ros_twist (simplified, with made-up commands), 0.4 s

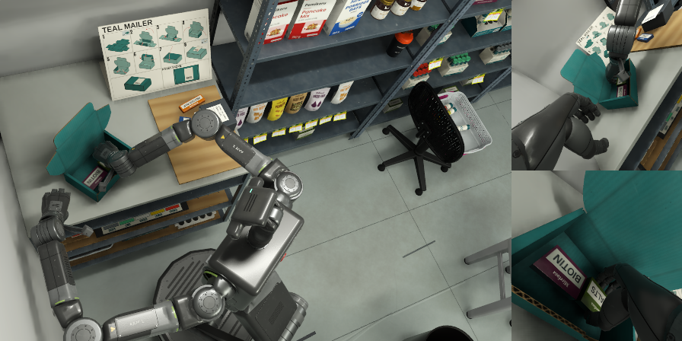R 607 -54 881, 1 -31 -95, 100 3 0, 49, tips 15 15 124, 21 80 125, 4 79 126, -13 74 121, -27 74 110. L 556 212 1027, 15 -10 -98, -54 82 -16, 43, tips 15 -18 124, 21 -76 125, 4 -76 125, -13 -77 122, -28 -78 109. Base. Camera 29 537 2620, 6 -46 -88, -82 -53 22

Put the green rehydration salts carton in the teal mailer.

right_twist: {linear: {x: 0.000, y: 0.000, z: 0.000}, angular: {x: 0.00, y: 0.00, z: 0.00}}
right_gripper: {position: 0.047}
right_thumb: {thumb_x: 0.000, thumb_y: -0.053, thumb_z: 0.010}
right_index: {index_x: 0.001, index_y: 0.029, index_z: 0.003}
right_middle: {middle_x: -0.002, middle_y: 0.027, middle_z: 0.008}
right_ring: {ring_x: -0.001, ring_y: 0.002, ring_z: 0.001}
right_little: {little_x: 0.000, little_y: 0.000, little_z: 0.000}
left_twist: {linear: {x: 0.000, y: 0.000, z: 0.000}, angular: {x: 0.00, y: 0.00, z: 0.00}}
left_gripper: {position: 0.043}
left_thumb: {thumb_x: 0.000, thumb_y: 0.000, thumb_z: 0.000}
left_index: {index_x: 0.000, index_y: 0.000, index_z: 0.000}
left_middle: {middle_x: 0.000, middle_y: 0.000, middle_z: 0.000}
left_ring: {ring_x: 0.000, ring_y: 0.000, ring_z: 0.000}
left_little: {little_x: 0.000, little_y: 0.000, little_z: 0.000}
cmd_vel: {linear: {x: 0.000, y: 0.000}, angular: {z: 0.000}}
